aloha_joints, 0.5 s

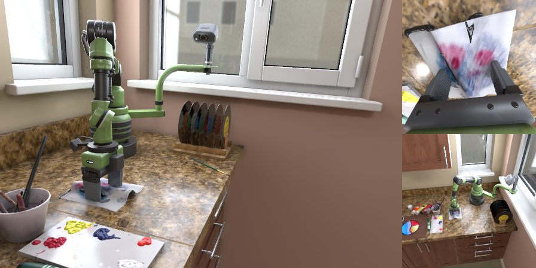R joints 13 61 106 -3 15 118, 300 -68 14, 0 0 -100, -70 71 0, 76. Camera 934 -152 332, -84 47 -26, 47 88 6
[0.226, 1.056, 1.848, -0.053, 0.270, 2.054, 0.81]

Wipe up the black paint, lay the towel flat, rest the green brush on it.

[0.341, 1.051, 1.903, -0.027, 0.214, 1.940, 0.91]
